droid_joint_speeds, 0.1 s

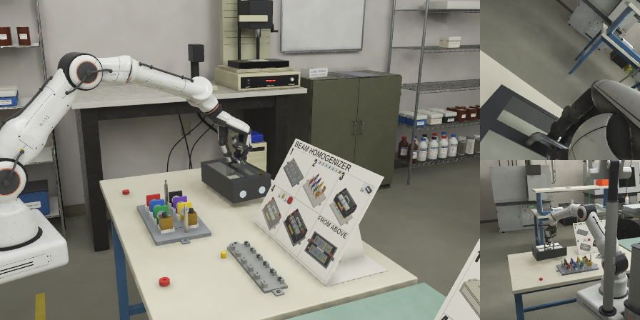R joints -3 37 72 -30 43 18, 841 13 139, 0 -1 -100, 96 -26 0, 2, tips 20 54 177, 34 76 179, 9 78 178, -14 57 86, -30 57 77. Torso joints 529. Camera -135 -1315 625, 58 76 -29, 80 -60 0

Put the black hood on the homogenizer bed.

[-0.02, -0.01, -0.16, -0.56, 0.67, 0.57, 1.00, 0.000, 0.000, 0.000, 0.000, 0.000, 0.000, 0.000, 0.000, 0.000, 0.000, 0.000, 0.000, 0.000, 0.000, 0.000, 0.000]
